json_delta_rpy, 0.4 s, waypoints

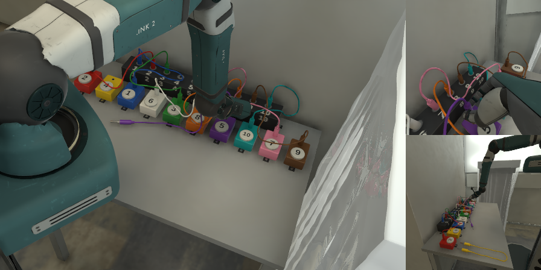R 636 180 816, 29 66 -69, 76 -60 -26, 4, tips 14 32 124, 16 58 126, 7 45 63. Base. Camera -12 -411 1653, 46 48 -75, 79 -60 9

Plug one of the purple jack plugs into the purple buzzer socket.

{"arm": {"position": {"x": 0.2, "y": 0.5, "z": -11.0}, "rotation": {"roll": 0.1, "pitch": -0.3, "yaw": 0.0}, "grip": 0.00, "thumb": {"thumb_x": 0.8, "thumb_y": 6.6, "thumb_z": -1.6}, "index": {"index_x": 1.3, "index_y": -8.3, "index_z": -2.9}, "middle": {"middle_x": 0.0, "middle_y": 0.1, "middle_z": 0.0}}, "base": {"forward": 0.2, "left": 0.0, "turn_left": 0.0}}
